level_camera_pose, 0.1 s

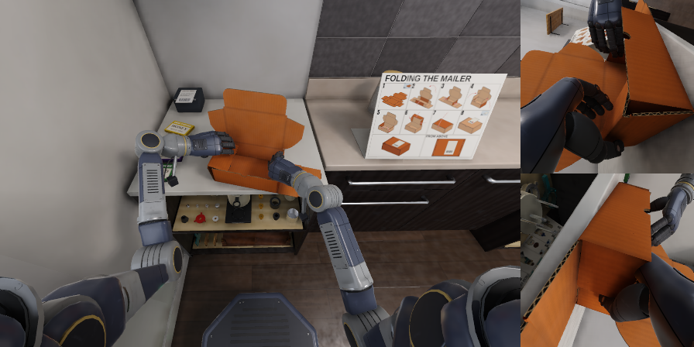R 73 507 460, 11 40 91, -99 -6 15, 0, tips 16 46 121, 21 58 126, 7 57 127, -12 44 119, -28 50 109. L -132 483 495, 28 73 62, -95 29 8, 47, tips 15 -15 125, 23 -76 125, 4 -77 125, -12 -78 122, -27 -80 109. Base. Camera 554, 0 77 63, 100 0 0
R518627365511540591401494515000t500500500i500500500m500500500r500500500l500500500 L467621374528573562405529508047t500500500i500500500m500500500r500500500l500500500 B500500500

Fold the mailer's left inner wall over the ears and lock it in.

R517632365509538592401495512000t503527484i498477490m498485492r500504502l500501500 L468621373530576558407536501045t500498500i500502500
